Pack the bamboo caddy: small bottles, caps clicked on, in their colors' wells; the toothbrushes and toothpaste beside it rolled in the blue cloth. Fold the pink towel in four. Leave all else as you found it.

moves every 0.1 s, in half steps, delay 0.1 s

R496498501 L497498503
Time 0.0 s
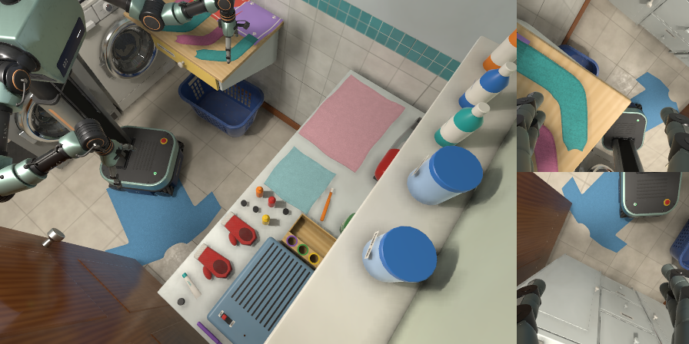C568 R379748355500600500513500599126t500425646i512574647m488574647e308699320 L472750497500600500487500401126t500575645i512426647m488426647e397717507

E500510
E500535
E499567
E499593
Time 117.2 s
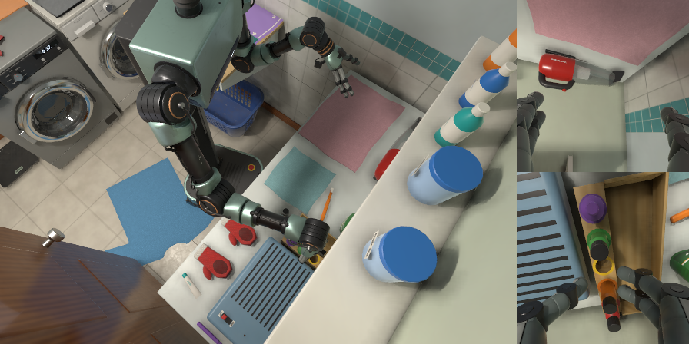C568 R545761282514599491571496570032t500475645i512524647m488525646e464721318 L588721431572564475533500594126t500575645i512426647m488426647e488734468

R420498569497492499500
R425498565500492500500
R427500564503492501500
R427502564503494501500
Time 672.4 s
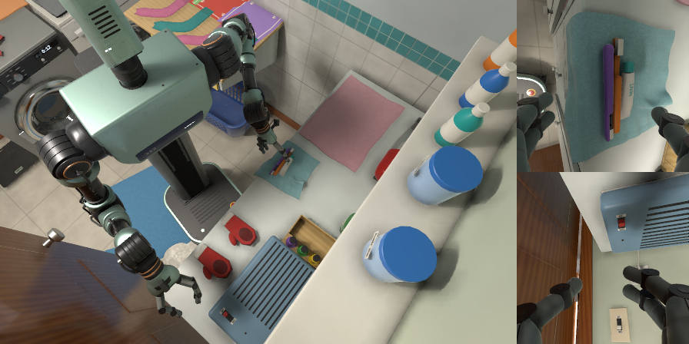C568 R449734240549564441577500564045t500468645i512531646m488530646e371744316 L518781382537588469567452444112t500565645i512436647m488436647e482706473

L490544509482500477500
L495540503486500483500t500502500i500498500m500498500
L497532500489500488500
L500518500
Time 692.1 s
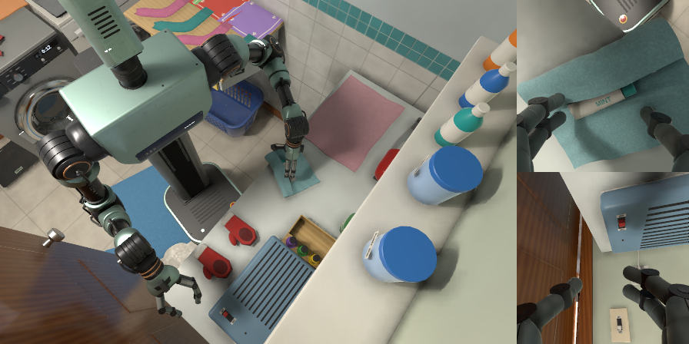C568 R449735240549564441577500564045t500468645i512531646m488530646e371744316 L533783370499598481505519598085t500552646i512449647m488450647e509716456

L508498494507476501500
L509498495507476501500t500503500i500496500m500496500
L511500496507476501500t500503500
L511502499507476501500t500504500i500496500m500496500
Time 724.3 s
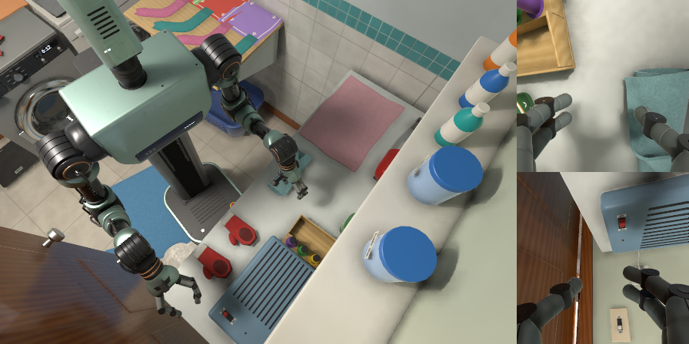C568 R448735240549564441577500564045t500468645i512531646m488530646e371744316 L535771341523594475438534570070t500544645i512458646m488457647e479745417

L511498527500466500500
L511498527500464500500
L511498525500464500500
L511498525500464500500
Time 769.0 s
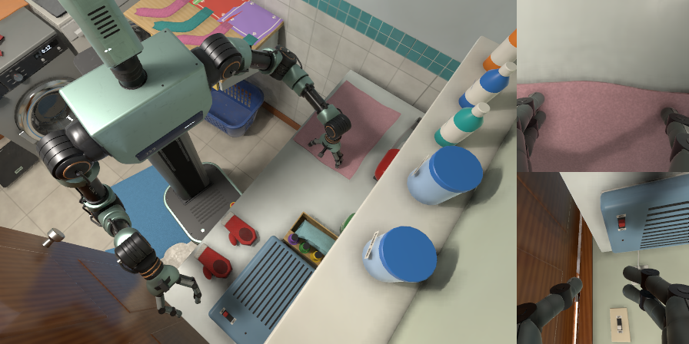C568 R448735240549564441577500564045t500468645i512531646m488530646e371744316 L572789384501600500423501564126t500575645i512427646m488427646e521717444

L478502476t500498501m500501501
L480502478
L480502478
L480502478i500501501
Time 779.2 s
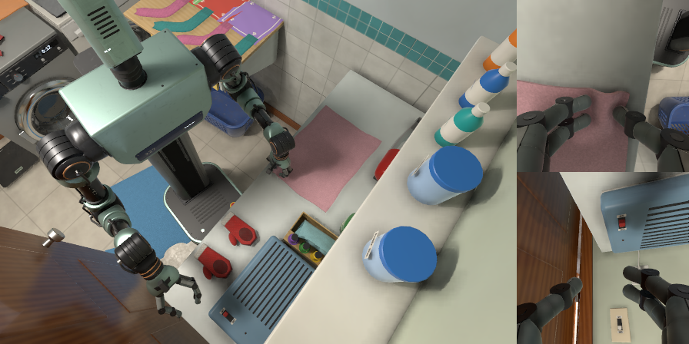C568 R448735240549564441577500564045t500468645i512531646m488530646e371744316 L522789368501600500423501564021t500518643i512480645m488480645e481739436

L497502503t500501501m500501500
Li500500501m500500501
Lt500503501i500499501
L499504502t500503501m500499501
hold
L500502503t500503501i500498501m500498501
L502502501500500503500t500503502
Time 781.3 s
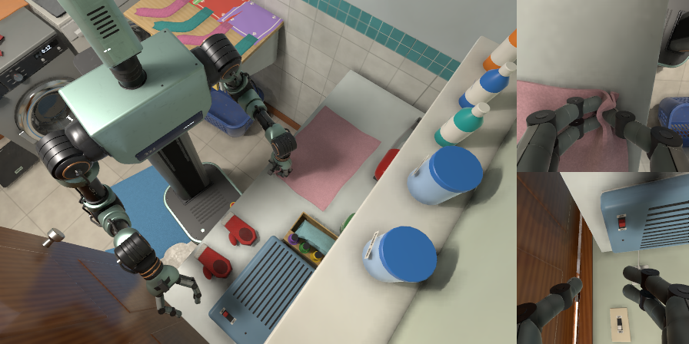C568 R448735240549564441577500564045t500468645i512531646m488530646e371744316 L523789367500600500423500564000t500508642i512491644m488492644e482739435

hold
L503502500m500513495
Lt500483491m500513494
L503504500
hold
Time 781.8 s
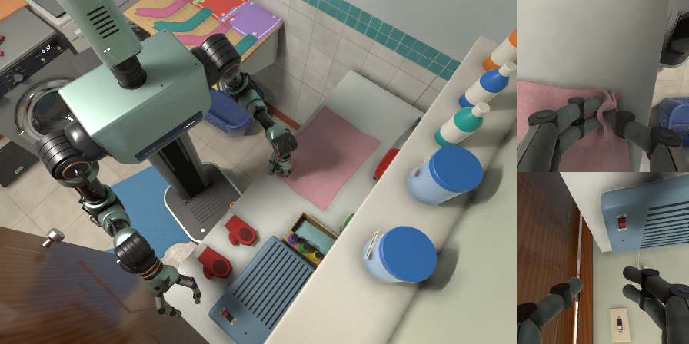C568 R448735240549564441577500564045t500468645i512531646m488530646e371744316 L524789367500600500423500564000t500508642i512492644m488492644e483739434

Lm500513494
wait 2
L504496498
L507488495500498497500
L510478491i500513494
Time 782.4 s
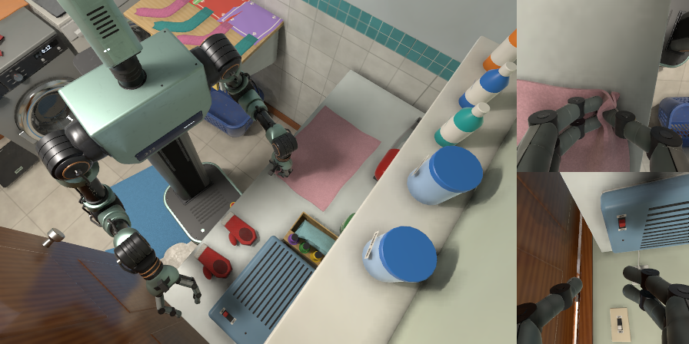C568 R448735240549564441577500564045t500468645i512531646m488530646e371744316 L524789366500600500423500564000t500508642i512492644m488492644e483739434

L512472489497500497500
L516470487497500497500m500514494
L516470487498500496500
L517470486497500495500
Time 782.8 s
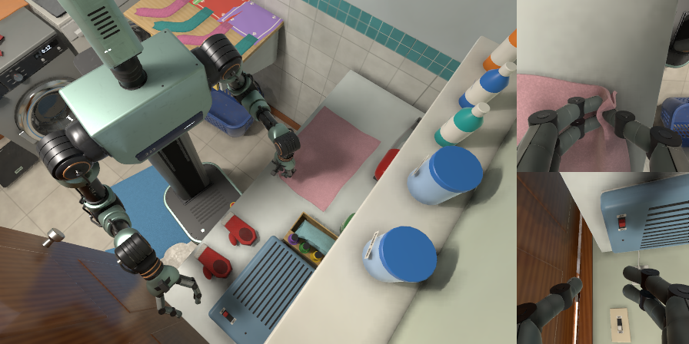C568 R448735240549564441577500564045t500468645i512531646m488530646e371744316 L527784364502600498423502563000t500508642i512492644m488492644e487740432

L518472484
L520474483495500496500
L521476481495500496500
L523476482497500495500
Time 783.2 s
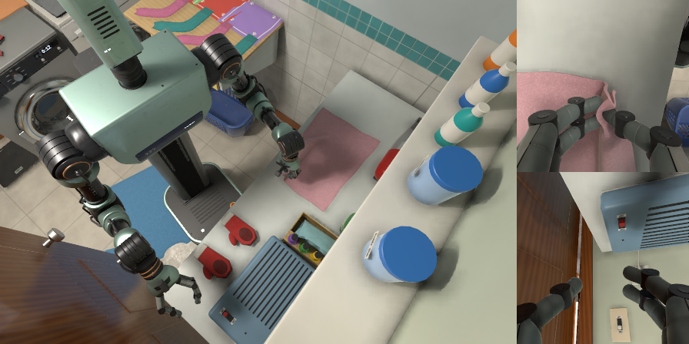C568 R448735240549564441577500564045t500468645i512531646m488530646e371744316 L531778360505600496423506563000t500508642i512492644m488492644e491740430

L523478482
L521480481497500497500
L522482480497500497500
L524482481498500496500
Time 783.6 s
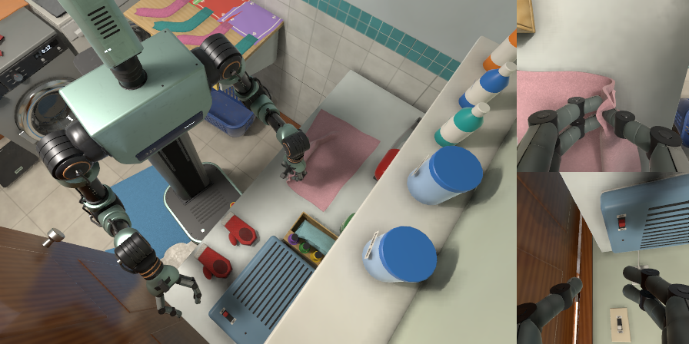C568 R448735240549564441577500564045t500468645i512531646m488530646e371744316 L536774356507600494423510563000t500508642i512492644m488492645e495740426

L524482481498500496500
L521486481497500497500
L520488483497500497500
L514492486t500483491
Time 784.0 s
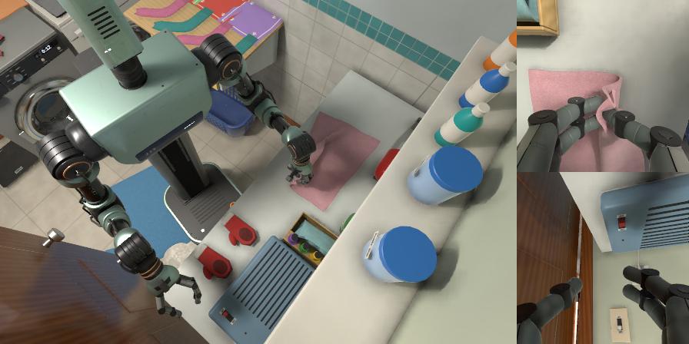C568 R448735240549564441577500564045t500468645i512531646m488530646e371744316 L542770351510599492423512563000t500508642i512492644m488492645e499740420

L510494491498500499500
hold
hold
hold
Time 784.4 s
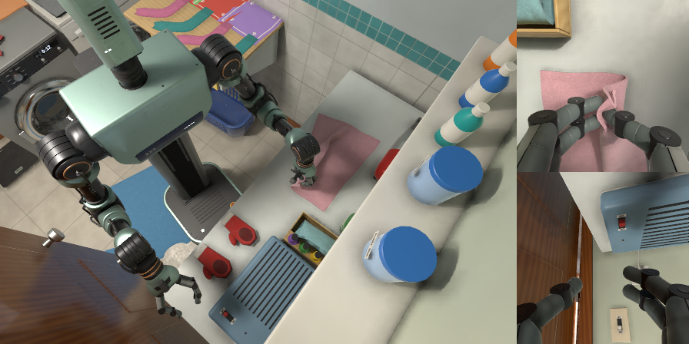C568 R448735240549564441577500564045t500468645i512531646m488530646e371744316 L544769349510599491423513563000t500508642i512492644m488492645e500740418

Li500514494
hold
L501500498
L508504494502498501500t500482491
L513508487505498504500
L517514483506496508500m500515493
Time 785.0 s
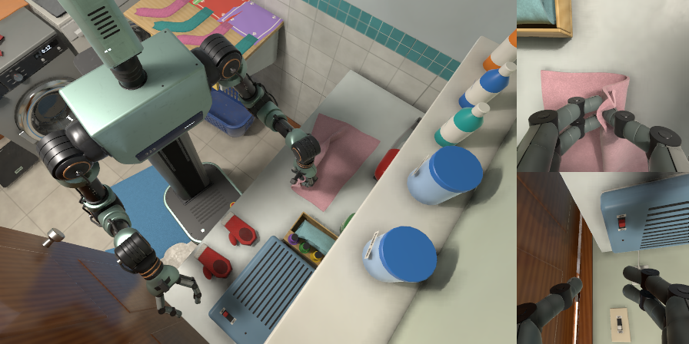C568 R448735240549564441577500564045t500468645i512531646m488530646e371744316 L545770348510599492423513562000t500508642i512492644m488492645e501740416

L521518478506496508500
L522518480506496508500t500482490i500515493
L521518481508496509500m500516493
L521520481508496509500
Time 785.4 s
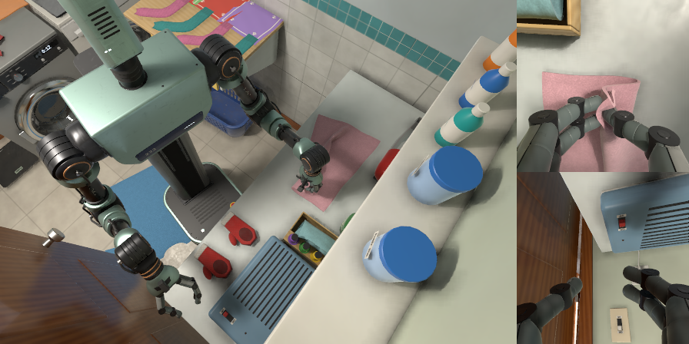C568 R449735240549564441577500564045t500468645i512531646m488530646e371744316 L550774344504600497421505561000t500508643i512492645m488492645e503740407

L520520483508496509500
L520520483508496509500
L518520484508496509500
L518520484506496508500
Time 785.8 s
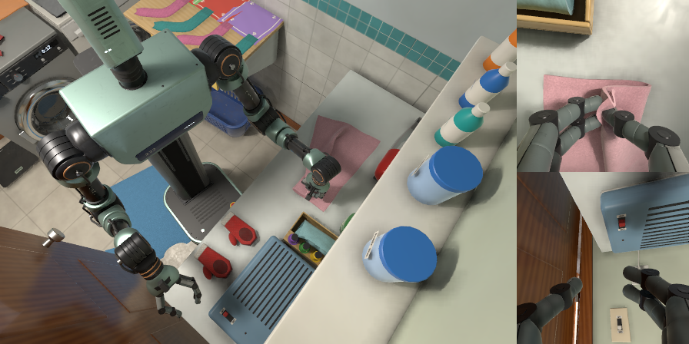C568 R448735240549564441577500564045t500468645i512531646m488530646e371744316 L554779340496600503419495559000t500508643i512492645m488492645e506739397

L516520484506496508500
L513518487506496508500
L510514491506498505500
L508510494505498504500
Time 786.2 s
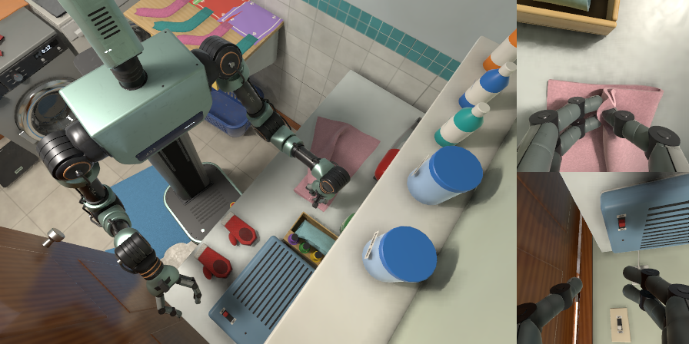C568 R448735240549564441577500564045t500468645i512531646m488530646e371744316 L558783337489599509418486556000t500508643i512492644m488492645e510736389

L504506495
hold
L499498502500500500500
hold
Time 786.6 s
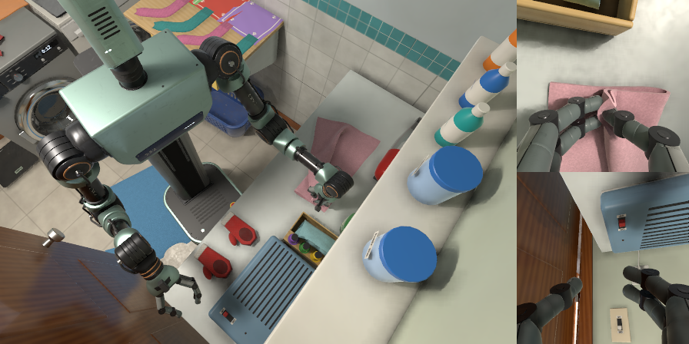C568 R448735240549564441577500564045t500468645i512531646m488530646e371744316 L559785335487599511418484555000t500508643i512492644m488492645e511734386

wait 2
Lt500483490i500514494m500514493
Lt500484492i500512495m500513494
L500498500t500489495i500508497m500509496
L500498500498500499500t500501500i500499500m500499500
L500498500t500509502i500491501m500491501
L500498500498500499500t500509502i500492501m500492501
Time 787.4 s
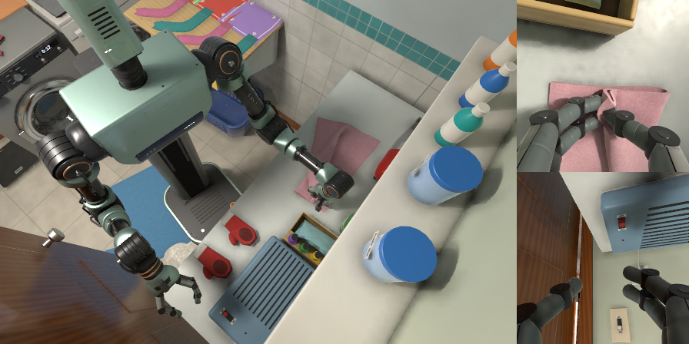C568 R448735240549564441577500564045t500468645i512531646m488530646e371744316 L559785335488599511418484555000t500509643i512491645m488492645e512734386

L500498500t500515502i500487501m500486501
L500498500498500499500t500507501i500494501m500494501
Lt500508500i500492500m500492500
L500498500498500499500i500496500m500496500
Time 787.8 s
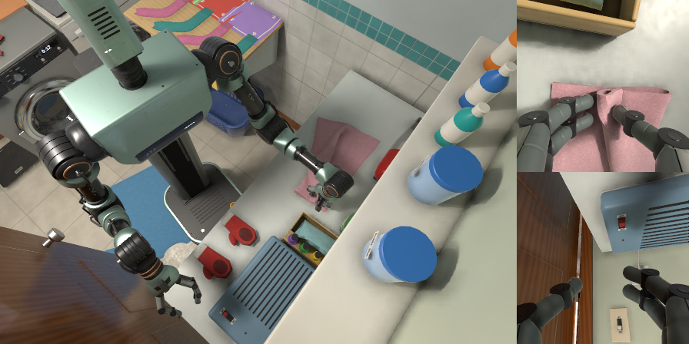C568 R448735240549564441577500564045t500468645i512531646m488530646e371744316 L560785335488599510418485555024t500521646i512480646m488480646e511734387

Lt500505500i500495500m500494500
Lm500496500
hold
Lm500499500
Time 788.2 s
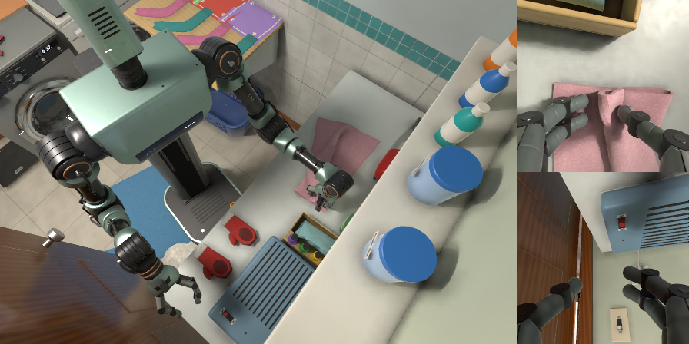C568 R448735240549564441577500564045t500468645i512531646m488530646e371744316 L560785335489599509418486555034t500526645i512475646m488475647e511734387

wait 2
R499494502 L499494502
R499480502e501482498 L499480502e500482500
R499464502e501464498 L499462502e500464500
R499452502e501456498 L499452502e501454498
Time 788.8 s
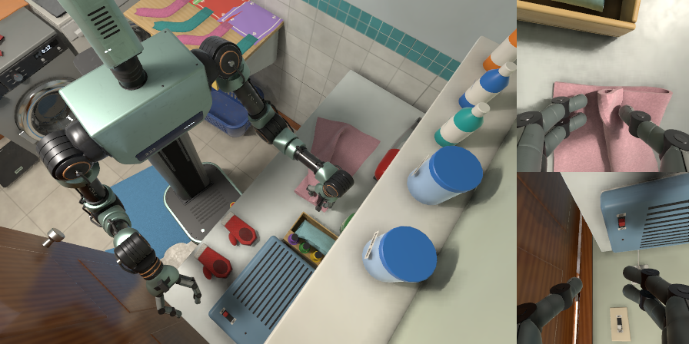C568 R449733240549564441577500564045t500468645i512531646m488530646e371743316 L560784335489599509418486555035t500527645i512475646m488474646e511733387

R497452503e503458497 L497452503e501456498
R497458503e502458501 L499458502e501458498
R497472500e499466504 L499472502e498466499
hold
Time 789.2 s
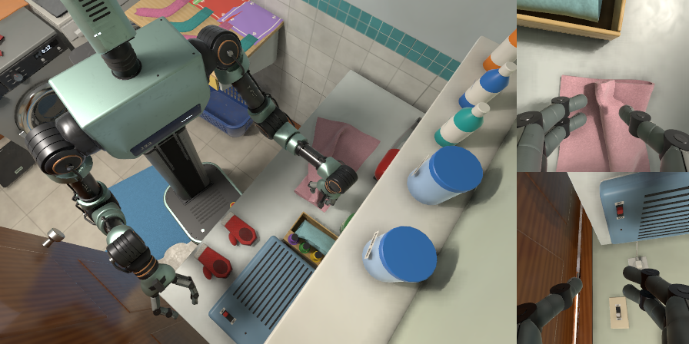C568 R448723240549564441577500564045t500468645i512531646m488530646e371734315 L560774335489599509418486555035t500527645i512475646m488474646e512724387

hold
hold
R499496502 L500496500
hold
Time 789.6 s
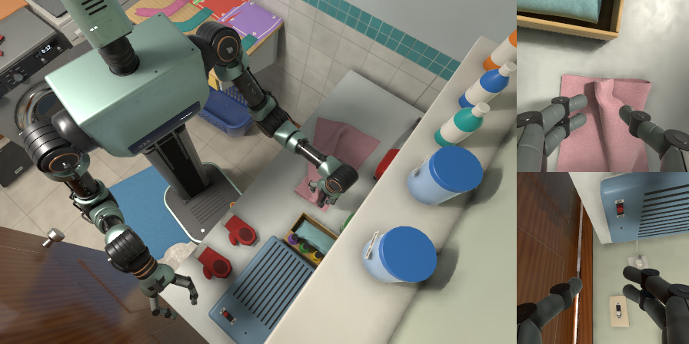C568 R448722240549564441577500564045t500468645i512531646m488530646e371732316 L560773335489599509418486555035t500527645i512475646m488474646e511722387

L499496510498498499500
L498496530497498495500
L499496554495498493500
L498496574494498492500
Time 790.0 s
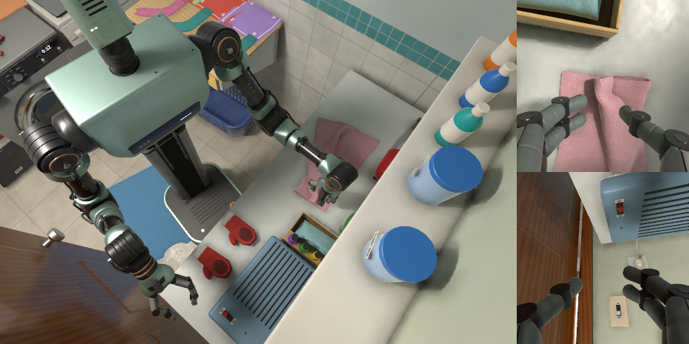C568 R448722240549564441577500564045t500468645i512531646m488530646e371732316 L560773337491599508417488554035t500527645i512475646m488474646e511723390

L498496587492496491500
L496498596492496491500
L493498596492498491500
L493500596495498493500
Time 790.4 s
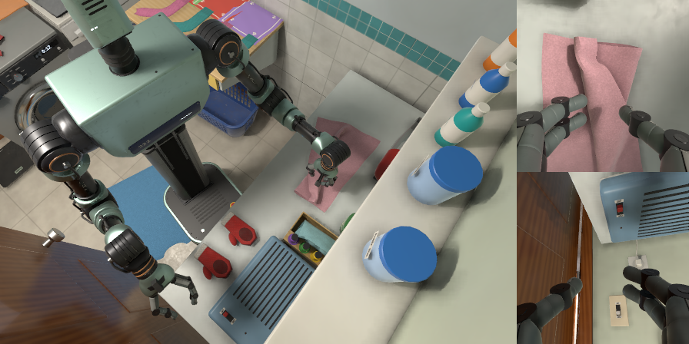C568 R448722240549564441577500564045t500468645i512531646m488530646e371732316 L560772355497600503415496553035t500527645i512475646m488474646e511723414

L491502592497496497500
L490506593498496499500
L488508589
L487510581500498500500
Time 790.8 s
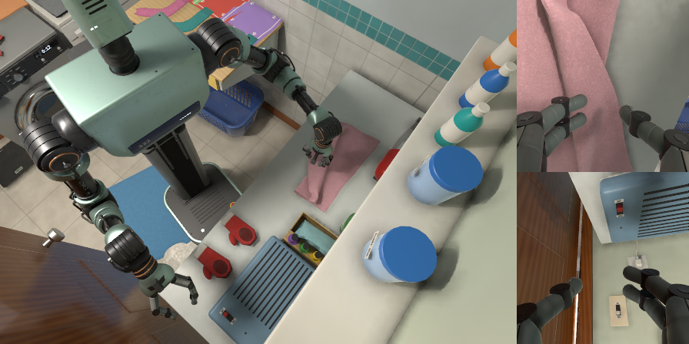C568 R448722240549564441577500564045t500468645i512531646m488530646e371732316 L559773375501600500414501551035t500527645i512474646m488474646e515711442

L488510568499496502500
L489508551
L492504535
L493500518
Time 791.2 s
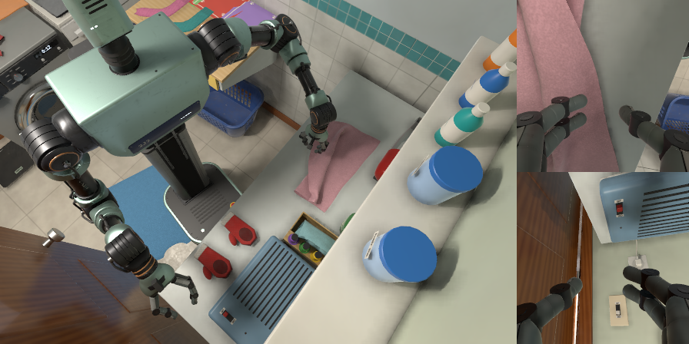C568 R449722240549564441577500564045t500468645i512531646m488530646e371732316 L557776390501600499413501549035t500527645i512474646m488474646e521692456

hold
hold
hold
B500503501
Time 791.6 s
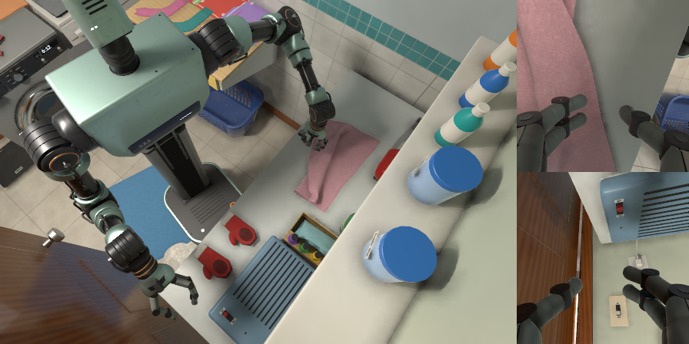C568 R449722240549564441577500564045t500468645i512531646m488530646e371732316 L556776392500600499413501549035t500527645i512474646m488474646e522688458

B499513505
B499529510
L505502507500500500500 B498543514
B498550517
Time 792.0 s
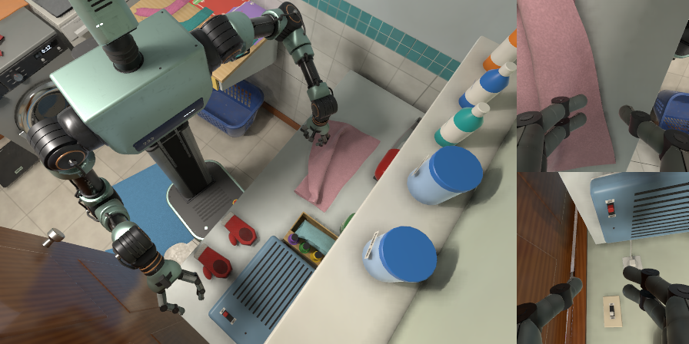C568 R455723244551564443575499566045t500468645i512531646m488530646e376732319 L560775398501600500412501548035t500527645i512474646m488474646e525688463

B498547517
B498538513
B499521507
hold
